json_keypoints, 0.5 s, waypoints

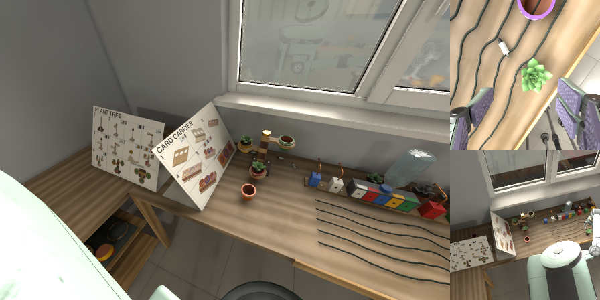R 632 -451 127, 1 0 -100, -77 -64 -1, 80. Base. Camera 228 45 572, 66 41 -64, 53 -85 0
{"arm": {"points": [630.9, -451.3, 247.0, 670.1, -419.0, 127.4, 593.2, -482.6, 126.7]}, "base": [0.0, 0.0, 0.000]}

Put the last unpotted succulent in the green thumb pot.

{"arm": {"points": [629.7, -469.0, 239.4, 667.8, -436.9, 119.3, 591.4, -501.2, 119.5]}, "base": [0.0, 0.1, 0.000]}
